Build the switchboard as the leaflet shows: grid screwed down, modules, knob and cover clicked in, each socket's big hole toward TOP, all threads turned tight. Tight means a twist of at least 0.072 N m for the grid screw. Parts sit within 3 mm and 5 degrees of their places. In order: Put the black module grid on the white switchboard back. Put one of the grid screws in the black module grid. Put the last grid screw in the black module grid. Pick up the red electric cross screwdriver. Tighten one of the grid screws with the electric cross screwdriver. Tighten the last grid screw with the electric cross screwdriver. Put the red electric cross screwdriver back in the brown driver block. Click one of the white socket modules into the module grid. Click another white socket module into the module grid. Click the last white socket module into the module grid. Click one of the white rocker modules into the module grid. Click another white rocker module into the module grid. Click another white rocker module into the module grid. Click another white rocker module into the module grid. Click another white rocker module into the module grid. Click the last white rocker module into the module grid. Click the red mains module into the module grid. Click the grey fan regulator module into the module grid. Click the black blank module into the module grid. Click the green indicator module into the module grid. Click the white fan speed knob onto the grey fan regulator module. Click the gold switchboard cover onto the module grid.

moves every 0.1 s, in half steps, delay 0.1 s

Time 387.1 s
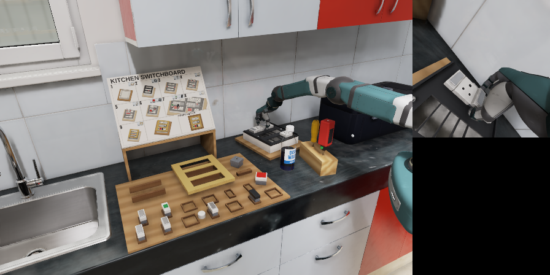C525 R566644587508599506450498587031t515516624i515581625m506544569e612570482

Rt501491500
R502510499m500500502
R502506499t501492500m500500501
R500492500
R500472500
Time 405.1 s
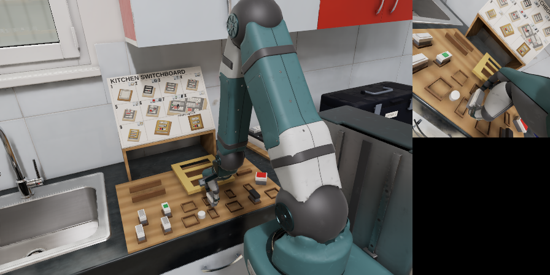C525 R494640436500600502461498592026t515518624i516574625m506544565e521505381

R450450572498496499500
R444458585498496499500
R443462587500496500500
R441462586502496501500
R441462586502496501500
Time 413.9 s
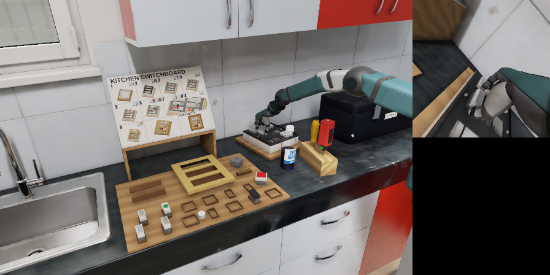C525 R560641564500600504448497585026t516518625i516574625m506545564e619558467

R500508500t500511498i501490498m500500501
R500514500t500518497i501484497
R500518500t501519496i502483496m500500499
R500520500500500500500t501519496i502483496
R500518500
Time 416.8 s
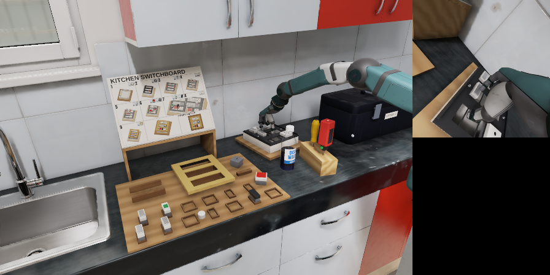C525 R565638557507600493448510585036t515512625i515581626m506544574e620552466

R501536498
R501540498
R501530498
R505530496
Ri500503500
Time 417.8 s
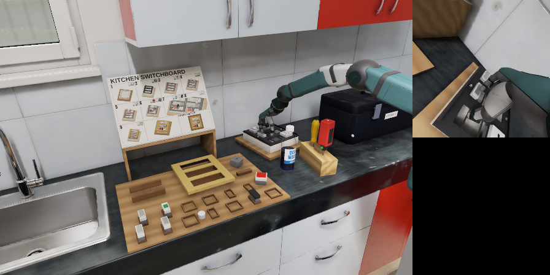C525 R565640557506600495448508585035t515512625i515581625m506544574e620553466

R518424471i500499500
R530420448502502501500
R540426433i500498500
R545428424502502501500i500499500
R544430422502502501500
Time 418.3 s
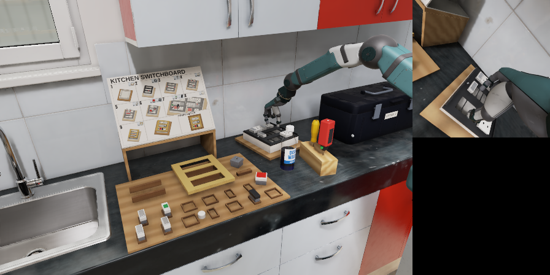C525 R571623547506600494449508585036t515512625i515582625m506544574e625532458

R547434418502502501500
R548440417502502501500
R551446414502502501500
R554452411502502501500
R554460406502502501500
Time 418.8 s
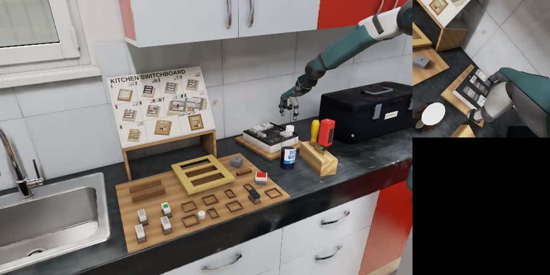C525 R583607526503600497450504586036t515512625i515582626m506544574e636508438

R555468405502502501500
R556478403502502501500
R556484403502502501500
R557492406502502501500
R554496411502502501500
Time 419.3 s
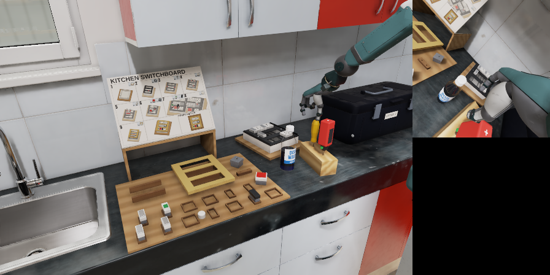C525 R598599501501600500451500587036t515512625i515582626m506544574e650496415

R543500428
R529500450500502500500
R516502475
hold
hold
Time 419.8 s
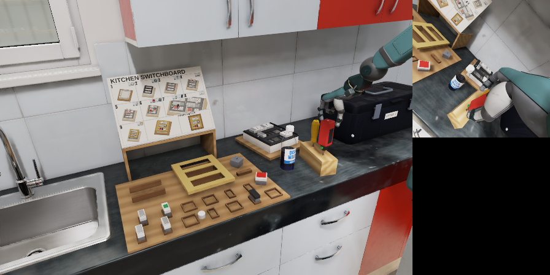C525 R608599485499600502452498588036t515512625i515582626m506544574e658493399

R500500500500500500500
hold
hold
hold
R499500502
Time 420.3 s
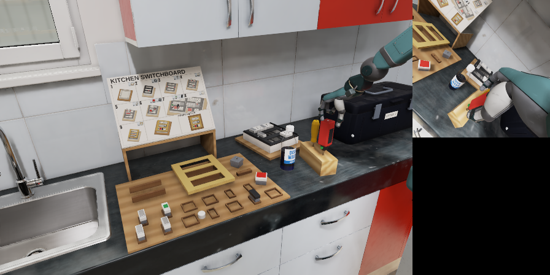C525 R608599485499600502452498588036t515512625i515582626m506544574e658493399

B503500500
B509500500
B516500500
B523500500
R498500499 B530500500
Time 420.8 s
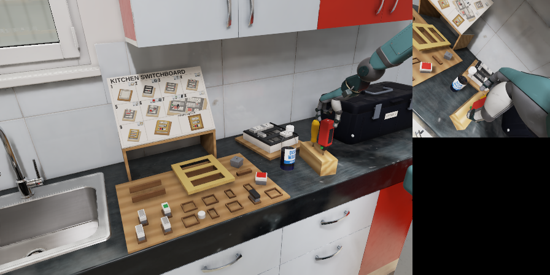C525 R603599483499600502452498588036t515512625i515582626m506544574e655493398

B536500501
B541500501
B547500501
B552500501
B557500501
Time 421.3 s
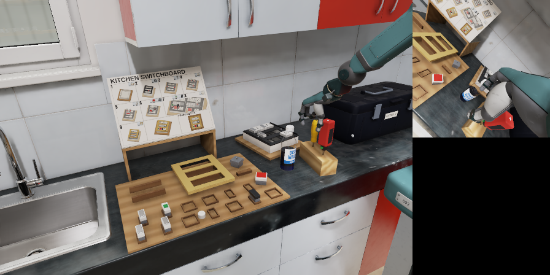C525 R584599475499600502452498588036t515512625i515582626m506544574e637493390

B562500501
B565500501
B569500501
B571500501
B573500501
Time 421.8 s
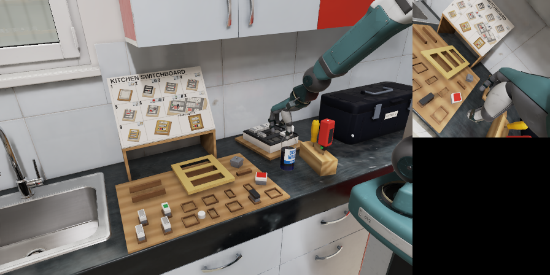C525 R552599462499600502452498588036t515512625i515582626m506544574e607493378

B574500501
B575500501
B575500501
B575500501
B574500501
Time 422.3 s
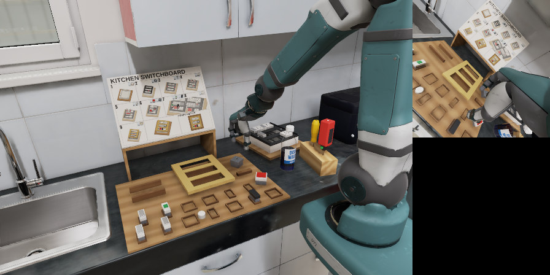C525 R516599446499600502451498587036t515512625i515582626m506544574e571493362

B572500501
B569500501
B567500501
B564500501
B559500500
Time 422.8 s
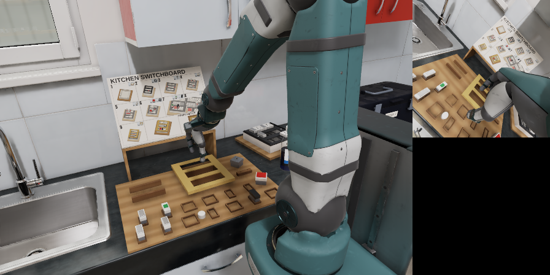C525 R481599432499600502451498587036t515512625i515582626m506544574e536493348

B555500500
B550500501
B544500501
B538500500
B532500500
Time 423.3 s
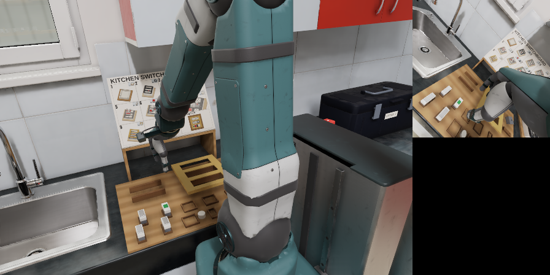C525 R456599421499600502451498587036t515512625i515582626m506544574e510493337

B526500500
B520500500
B513500500
B506500500
hold
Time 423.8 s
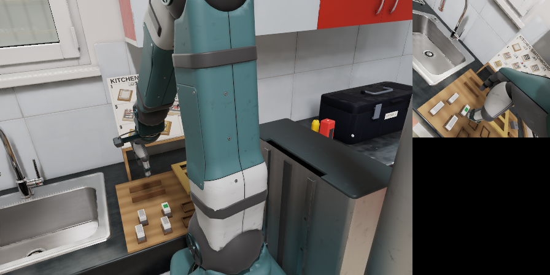C525 R446599417499600502451498587036t515512625i515582626m506544574e499493331

hold
hold
hold
R511520505500504500500
R523542512500508500500
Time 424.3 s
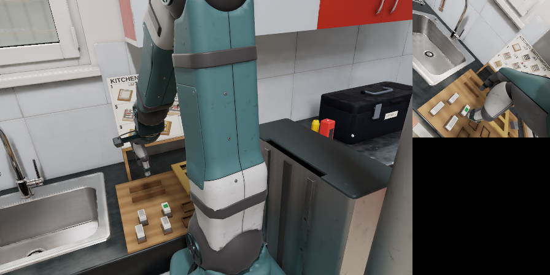C525 R447599417499600502451498587036t515512625i515582626m506544574e498493331

R534564517500510500500
R542578523500512500500
R547586523500514500500
R547582523500514500500
R540566519500512500500
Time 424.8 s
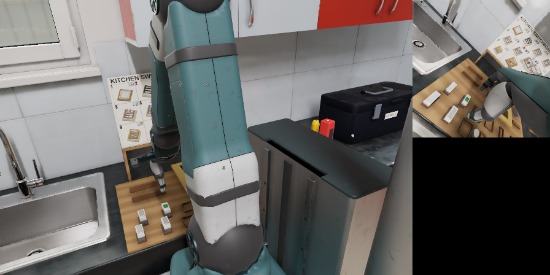C525 R456618422499600501461499592036t515512625i515582626m506544574e493495345

R530546512500508500500
R517524506
R508508503
hold
hold
